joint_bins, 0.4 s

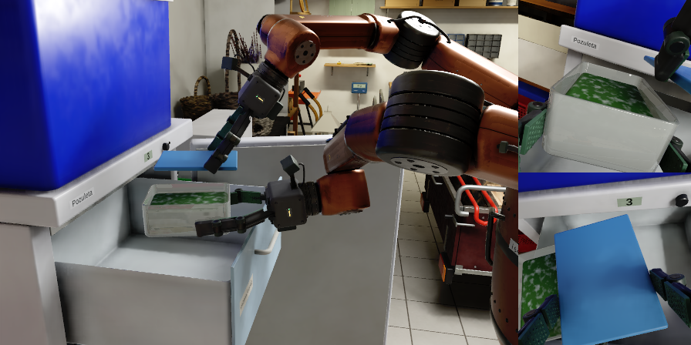R joints 116 37 -98 61 -76 59 34, 748 12 311, 57 15 -81, 26 -97 0, 115. L joints 104 39 -100 101 -156 88 114, 736 110 228, 95 26 -14, 27 -96 0, 109. Torso joints 638. Camera 470 872 573, 20 -93 -31, -98 -21 0

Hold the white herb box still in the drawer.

105 142 125 130 120 109 116 175 128 128 128 128 128 128 128 176 128
